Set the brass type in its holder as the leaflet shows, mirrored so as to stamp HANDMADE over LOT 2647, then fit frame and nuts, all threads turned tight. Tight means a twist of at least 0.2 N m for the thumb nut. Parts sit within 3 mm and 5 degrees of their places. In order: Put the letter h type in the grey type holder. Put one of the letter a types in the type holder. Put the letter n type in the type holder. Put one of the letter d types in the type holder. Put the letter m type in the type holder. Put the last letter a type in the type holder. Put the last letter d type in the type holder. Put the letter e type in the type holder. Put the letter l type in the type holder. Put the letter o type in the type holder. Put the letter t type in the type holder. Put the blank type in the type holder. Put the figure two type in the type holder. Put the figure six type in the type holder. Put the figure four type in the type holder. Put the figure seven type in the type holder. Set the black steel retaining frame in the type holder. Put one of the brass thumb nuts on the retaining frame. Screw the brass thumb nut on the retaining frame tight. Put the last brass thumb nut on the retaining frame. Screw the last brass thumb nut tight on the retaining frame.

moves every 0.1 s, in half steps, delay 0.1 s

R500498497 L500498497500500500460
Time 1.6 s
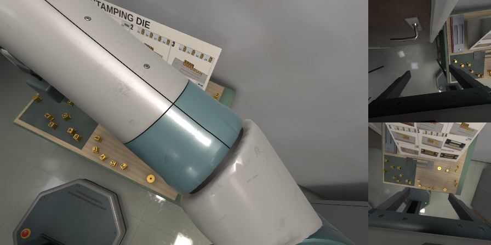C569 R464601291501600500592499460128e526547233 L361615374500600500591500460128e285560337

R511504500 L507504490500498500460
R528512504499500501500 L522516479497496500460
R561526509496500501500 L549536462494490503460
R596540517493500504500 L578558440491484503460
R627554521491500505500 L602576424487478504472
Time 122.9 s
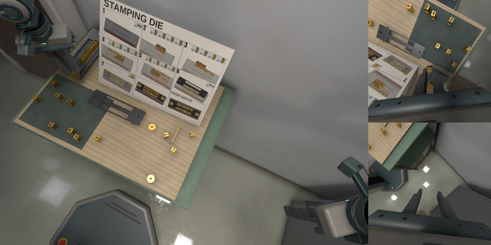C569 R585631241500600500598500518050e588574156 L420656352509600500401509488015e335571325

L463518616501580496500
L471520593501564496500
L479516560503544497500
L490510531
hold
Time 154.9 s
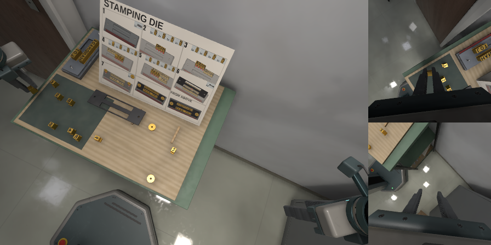C569 R585631241500600500598500518050e589574156 L387660336492599511576499565015e313570312

L587474639505592491500
L588484646505596489500
L590494647505598489500
L588504643502596489500
L584512636502592489500e599524549
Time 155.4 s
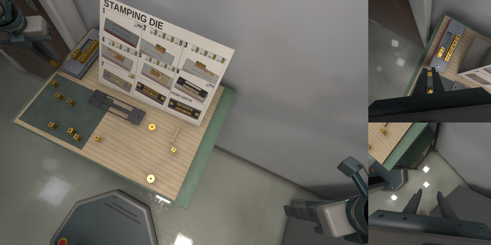C569 R585631241500600500598500518050e589575156 L405656366507599513600493503015e328568322

L570518612503576491500e592528542
L555522584504558493500e580524534
L533516550504536496500e552520521
L516510524503518497500
L504502507
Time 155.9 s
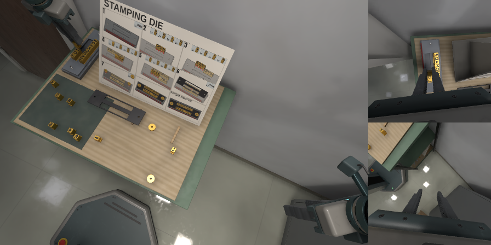C569 R586631241500600500598500518050e588574156 L417659385516598508591488460015e342571328

hold
hold
hold
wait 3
L496498499
hold
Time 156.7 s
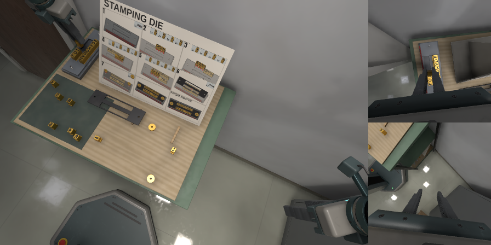C569 R585631241500600500598500518050e588575156 L418659385517598508590488459015e342572328

hold
hold
hold
L497508497
L496520499
L496528499
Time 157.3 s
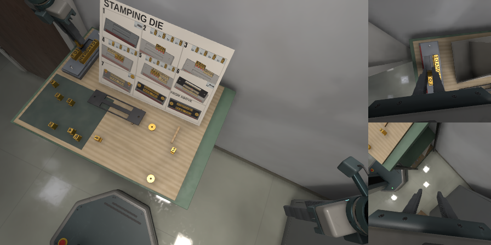C569 R585631241500600500598500518050e588575156 L417661385517598508590488459015e342573328

L497530500
L499524499
L499518499
hold
L496504499
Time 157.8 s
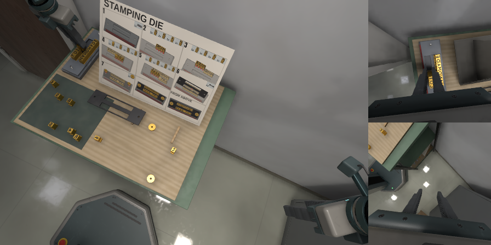C569 R585631241500600500598500518050e588575156 L417666386517598508590488459015e342575328

L494502500
hold
L496502499502500507500
L497504497506500514500
L498506496508500518500
